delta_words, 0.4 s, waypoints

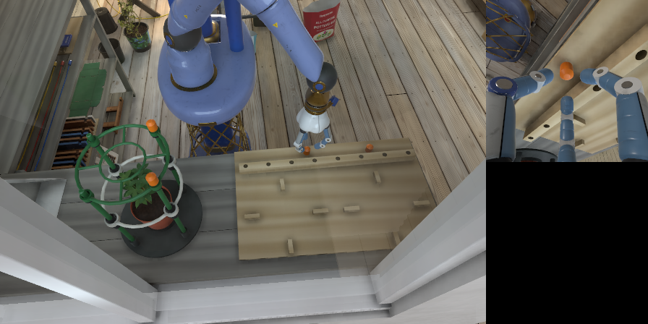R 141 828 587, -4 100 -6, 23 -5 -97, 39, tips 0 -28 147, 23 14 146, -24 14 147. Base. Camera 887, -6 84 54, 100 7 0

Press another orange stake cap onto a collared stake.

R left 2 down 13 near 1 tipaway 0 close 8t500505498i495497498m506496498 B500500500
